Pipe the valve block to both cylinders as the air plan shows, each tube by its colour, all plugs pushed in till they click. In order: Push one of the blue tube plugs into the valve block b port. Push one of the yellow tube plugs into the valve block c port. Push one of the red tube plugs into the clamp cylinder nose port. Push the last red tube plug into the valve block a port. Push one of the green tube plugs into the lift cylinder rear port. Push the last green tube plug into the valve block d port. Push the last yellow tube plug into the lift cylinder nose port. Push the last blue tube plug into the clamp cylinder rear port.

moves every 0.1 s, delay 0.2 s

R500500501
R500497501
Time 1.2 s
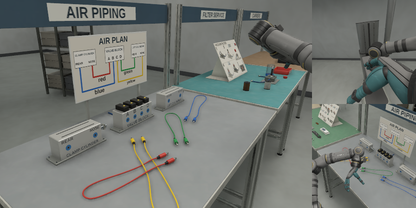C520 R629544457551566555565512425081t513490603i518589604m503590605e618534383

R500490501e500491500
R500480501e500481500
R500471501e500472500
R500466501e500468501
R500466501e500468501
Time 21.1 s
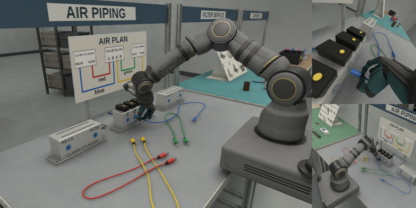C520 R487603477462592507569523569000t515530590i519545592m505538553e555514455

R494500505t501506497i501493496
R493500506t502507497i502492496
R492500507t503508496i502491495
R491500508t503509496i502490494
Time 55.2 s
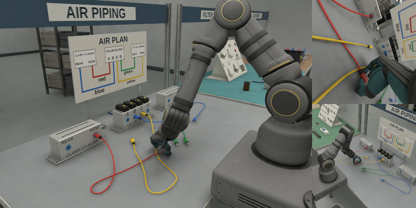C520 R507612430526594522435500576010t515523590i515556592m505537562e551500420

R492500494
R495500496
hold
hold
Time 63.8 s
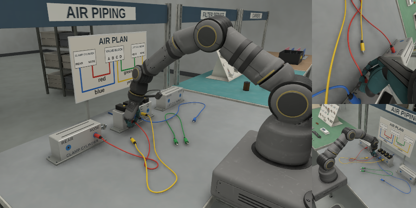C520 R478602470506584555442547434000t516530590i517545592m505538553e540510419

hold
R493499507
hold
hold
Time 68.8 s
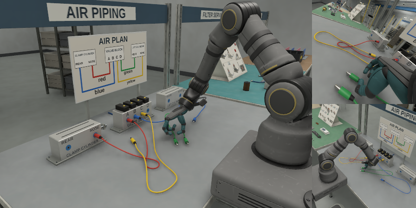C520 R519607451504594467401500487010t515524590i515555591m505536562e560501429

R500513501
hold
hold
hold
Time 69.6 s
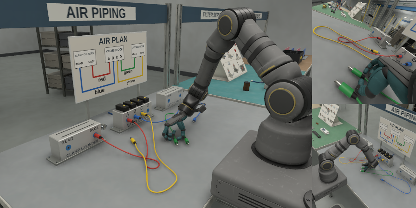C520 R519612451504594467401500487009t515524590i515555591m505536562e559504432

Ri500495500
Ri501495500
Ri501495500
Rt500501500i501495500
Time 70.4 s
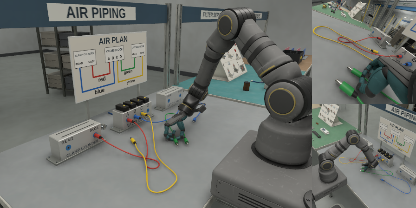C520 R518612451504594467401500487001t515528590i516547592m505536562e559504432

Rt500503500i500497500m500500497
Rm500500497
Rt500503499
Rt501504498i501496498m500500497
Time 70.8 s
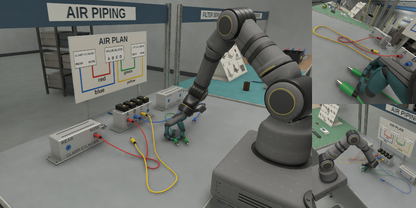C520 R519613451504594467401500487000t515529590i516546591m505536558e559504432

hold
hold
R501494500t500504499m500501498
R501488500500501499500
R500480501500505499500
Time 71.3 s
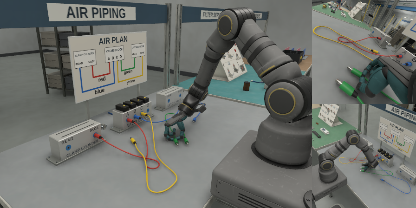C520 R519613451504594467401500487000t515529590i516546591m505537555e559504432

R500475502500510500500
R499470508500517500500
R498469515500525500500
R496470524500530500500
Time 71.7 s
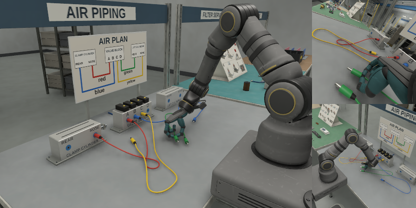C520 R519608451504594467400501490000t514529590i516546591m505538554e560501430

R495473530500534500500
R495477535501536500500
R495481538501537500500
R497485541501537500500
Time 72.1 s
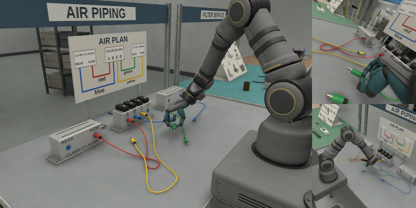C520 R517599457495594468402501517000t514529590i516546591m505538554e564495425

R498487543501537500500
R499491543501537500500t501505498i500495498
R500493544501537500500t502506497i501494497
R502496543501537500500t501507497m500500499
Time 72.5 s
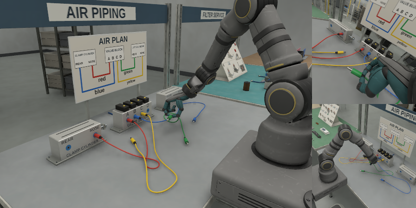C520 R516594468484595472415501553000t514529590i516546591m505538554e566492421

R504498544501537499500t501508496i501493496
R506499543501537499500t501509496i502491495e491504500
R508500543501537499500
R511501541500537499500t501509496
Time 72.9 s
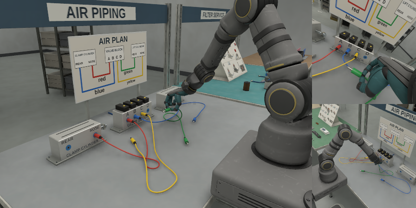C520 R516593481475595481441500581000t515530590i516546592m505538553e566492421

R514502541500537499500
R517502540500537499500
R520502539501537499500
R523503537501537499500
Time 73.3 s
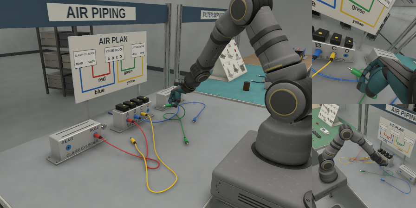C520 R519593494470595491475501597000t515530590i516545592m505537553e563494422

R524504536501537499500e495512513
R524506536500537499500t501508497i502492496e491515514
R522509536500537499500t501509496i502491495e488520517
R518514534500536499500
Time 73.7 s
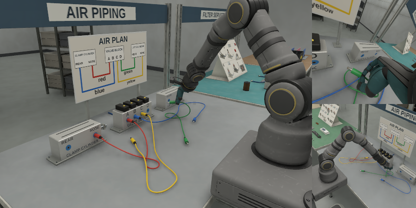C520 R525594506470595503513501599000t515530590i516545592m505537553e563497426

R512519532500534499500
R505520529500529499500
R499519525500522499500
R493514521500514499500
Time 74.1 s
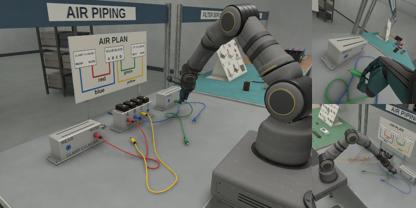C520 R531598516474596513548501588000t514530590i516545592m505537553e559503431

R490509516
R491504510
hold
Rt501507497i501493496
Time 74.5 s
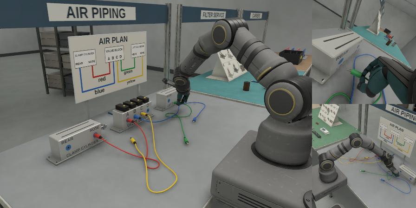C520 R531603524478596518564501577000t514530590i516545592m505537553e556512437

R499499501t501504499i501495498
hold
Ri501495497
R500500501501501501500t501505498m500500501
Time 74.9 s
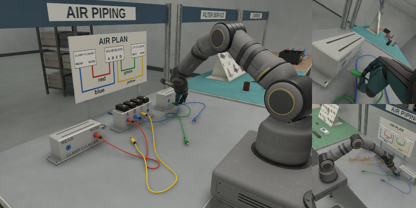C520 R529603525478596518565500576000t514530590i516545592m505537553e555514438

R498499502502503503500
R496499504504506505500
R495499505504508506500
R495499505504508506500
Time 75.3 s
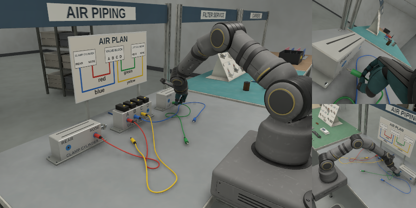C520 R529603525478596519565500576000t514529591i516546592m505537553e555514438

R497499504503506504500
hold
hold
hold
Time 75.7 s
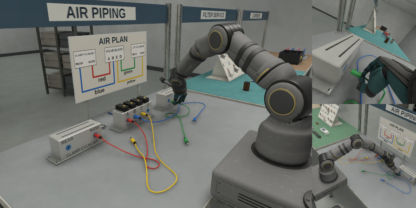C520 R527603527474593525571501571000t514529591i516546592m505537553e554515438

hold
R500500500500498500500
R499500500500497500500
hold
R499500501500498500500
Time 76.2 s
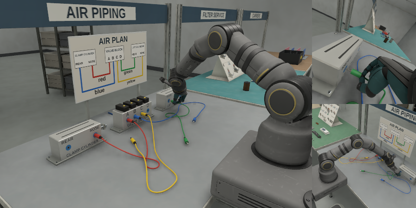C520 R527602527473593526572501570000t514529591i516546592m505537553e553515438

R498500502
R497500503
R495500504
R494499505
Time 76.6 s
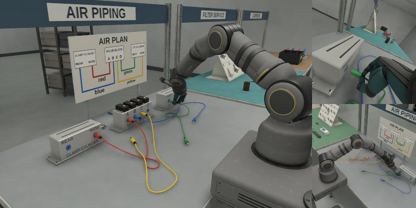C520 R527603527473593525570501572000t514529591i516546592m505537553e554515438

hold
hold
Rt502506497i501493496
Rt502507497
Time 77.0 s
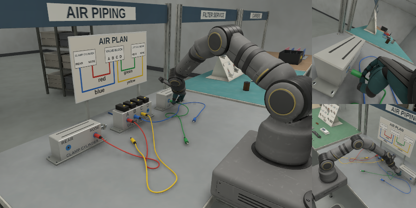C520 R526602528473593525570501572000t513529591i516546592m505537553e554517439

Rt503508496i502492495m500500499
Rt503509496i502491495
R497500501t503510495i502490494
R495500502
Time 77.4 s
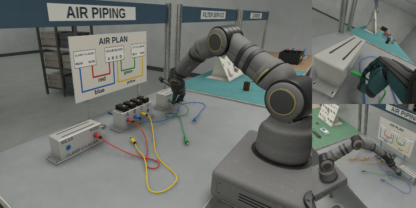C520 R526602528473593525570501572000t513530590i516546592m505537553e554517439

R493500502
R492500503
R490500504
R489500505
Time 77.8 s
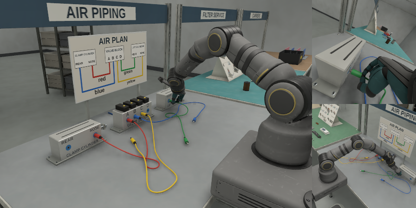C520 R525602529473593525570501572000t513530590i516546592m505537552e553517439

R488500505
hold
hold
hold
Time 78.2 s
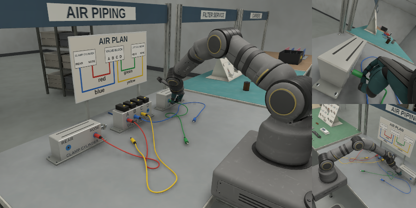C520 R524603529473593525570501571000t512531589i515546592m505537552e553519440

R494500502
R494500502
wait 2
R497500500
R500499498
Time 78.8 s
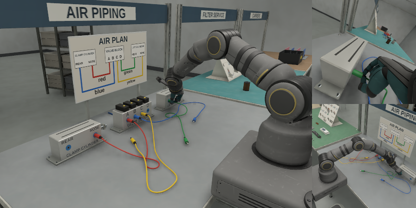C520 R523603530473593525570501571000t512531589i515546592m505537552e553520440

R502499497
R503499497
hold
hold
